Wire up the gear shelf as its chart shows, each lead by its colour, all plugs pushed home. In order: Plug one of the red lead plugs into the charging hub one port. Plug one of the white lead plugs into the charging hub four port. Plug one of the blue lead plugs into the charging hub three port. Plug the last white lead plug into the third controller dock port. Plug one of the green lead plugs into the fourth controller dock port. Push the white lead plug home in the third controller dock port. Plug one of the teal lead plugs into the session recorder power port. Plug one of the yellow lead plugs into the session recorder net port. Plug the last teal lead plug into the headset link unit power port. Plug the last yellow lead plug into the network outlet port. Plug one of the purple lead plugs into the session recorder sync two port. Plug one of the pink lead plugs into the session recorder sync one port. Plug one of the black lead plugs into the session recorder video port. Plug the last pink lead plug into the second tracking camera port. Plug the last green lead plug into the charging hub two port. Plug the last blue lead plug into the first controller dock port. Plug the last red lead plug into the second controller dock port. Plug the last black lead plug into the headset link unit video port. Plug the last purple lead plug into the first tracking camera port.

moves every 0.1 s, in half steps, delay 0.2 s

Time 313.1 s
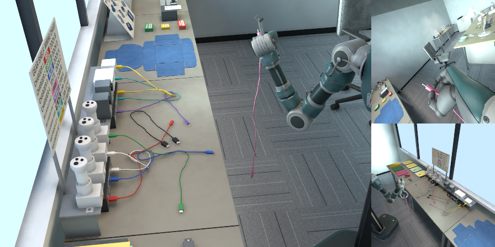C534 R571695688462540583591500542001t518535606i519555608m506545562r489543555l478542551e605745610

Rt501512493i503488491
R503498498t501514492i503486490
R504498499t501516491i503485489
Rt502517490i504483488
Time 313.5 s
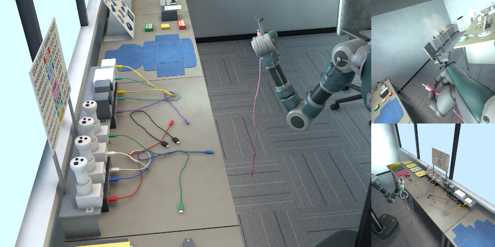C534 R571695688462540583591499542000t518535606i519555608m506545563r489544556l478542551e605745610

hold
Rt502517490
hold
B501499500
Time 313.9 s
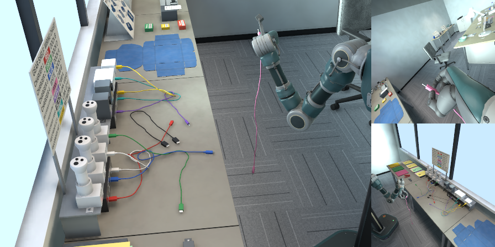C534 R571695688462540583591499542000t518535606i519555608m506545563r489544556l478542551e605745610

B501495500
B502489500
B504481500
B505475499
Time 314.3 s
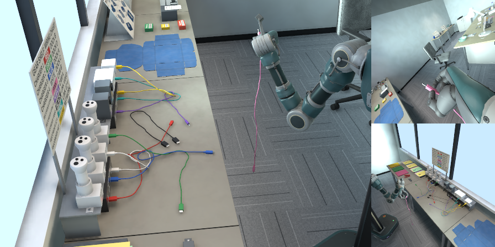C534 R571695688462540584591499542000t518535606i519555608m506545563r489544556l478542551e604745611

B506469499
B507465500
B509461500
B509457499
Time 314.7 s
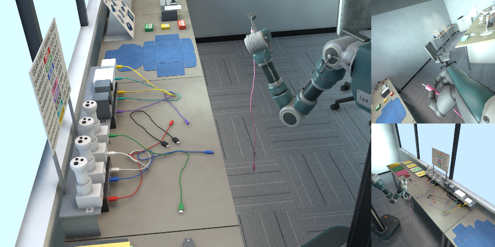C534 R564695696462540584591499542000t518535606i519555608m506545563r489544556l478542551e597745618

B509453499
B510451499
B510450499
R502498496 B510450499
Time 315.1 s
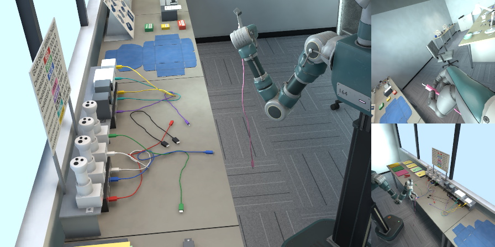C534 R551695709462540584591499542000t518535606i519555608m506545563r489544556l478542551e584745632

B510450500
B510451500
B510452499
B509455499
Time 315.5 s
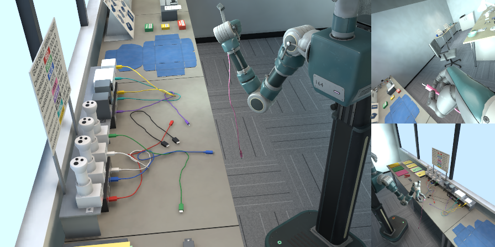C534 R536695725462540584591499541000t518535606i519555608m506545563r489544556l478542551e569745647

B509459499
B508463500
B507468500
B505473500
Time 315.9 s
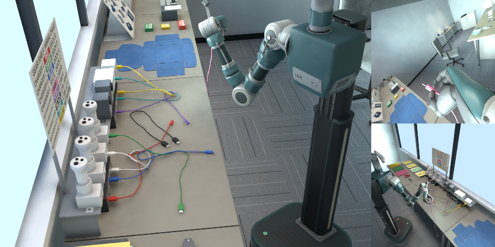C534 R522695740462540584591499541000t518535606i519555608m506545563r489544556l478542551e555745662

Rt501517490i504483487 B504479499
B503485499
B502492500
hold
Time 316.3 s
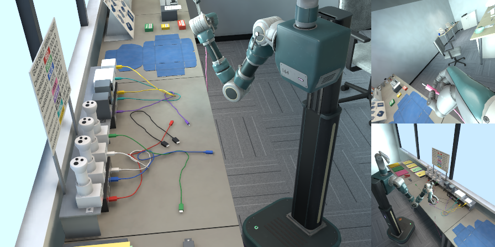C534 R513695748463540584591499541000t518535606i519555608m506545563r489544556l478542551e546745671

hold
hold
hold
hold
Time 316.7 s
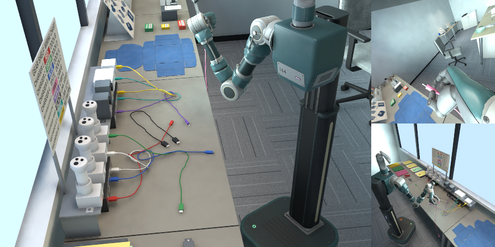C534 R512695750463540584591499541000t518535606i519555608m506545563r489544556l478542551e545745672

hold
hold
hold
hold
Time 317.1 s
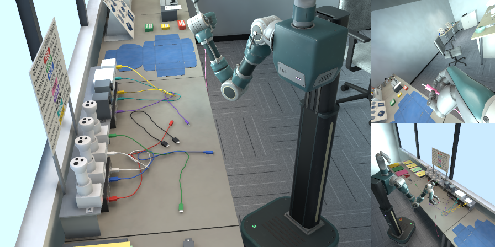C534 R512695750463540584591499541000t518535606i519555608m506545563r489544556l478542551e545745672

hold
hold
hold
hold
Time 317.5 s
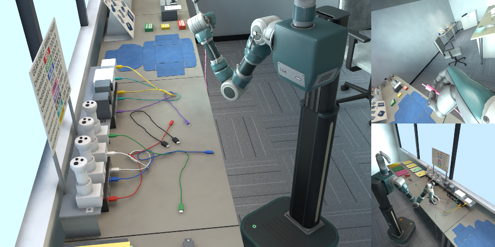C534 R512695750463540584591499541000t518535606i519555608m506545563r489544556l478542551e545745672

hold
hold
hold
Rt501516491
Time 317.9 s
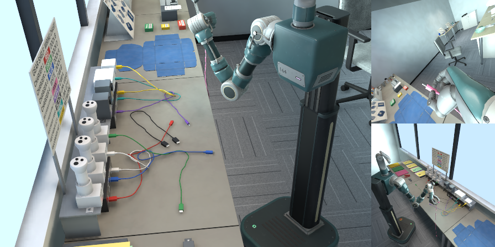C534 R512695750463540584591499541000t518535606i519555608m506545563r489544556l478542551e545745672

hold
hold
hold
hold
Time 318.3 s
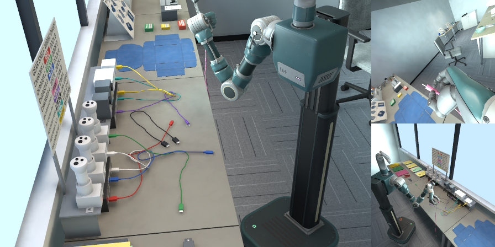C534 R512695750463540584591499541000t518535606i519555608m506545563r489544556l478542551e545745672

hold
hold
hold
hold
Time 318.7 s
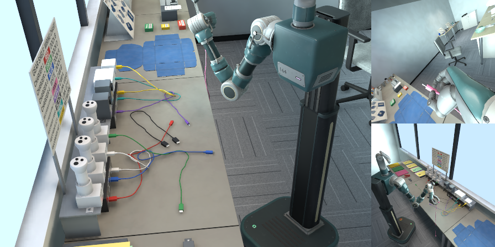C534 R512695750463540584591499541000t517535606i519555608m506545563r489544556l478542551e545745672

hold
hold
hold
hold
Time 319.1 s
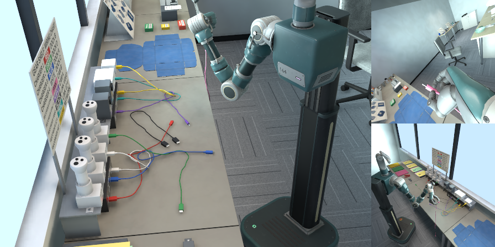C534 R512695750463540584591499541000t517535606i519555608m506545563r489544556l478542551e545745672

hold
hold
hold
hold
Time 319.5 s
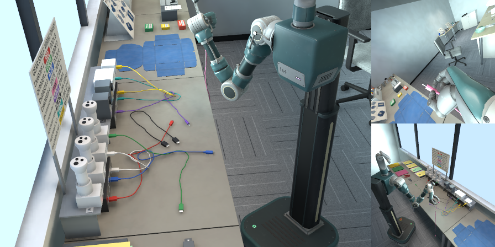C534 R512695750463540584591499541000t517535606i519555608m506545563r489544556l478542551e545745672

hold
hold
hold
hold
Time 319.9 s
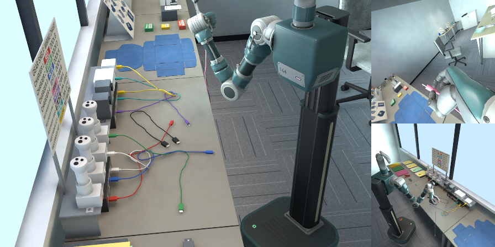C534 R512695750463540584591499541000t517535606i519555608m506545563r489544556l478542551e545745672

hold
hold
hold
hold
